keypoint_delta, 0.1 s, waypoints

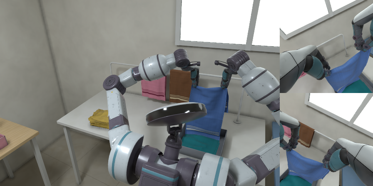R 492 566 1205, -11 98 14, 41 -9 91, 0, tips 21 50 153, 30 64 155, 6 63 154. L 336 584 1286, 18 98 -1, -50 8 -86, 0, tips 22 -46 154, 30 -64 155, 6 -63 155. Base. Camera 1816, -2 44 90, 100 4 0

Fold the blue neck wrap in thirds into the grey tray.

R518469538492500483495503491t502513495i499489496m500498499 L519470537492500489492502489t501482494i499513495m501504498 B500500500
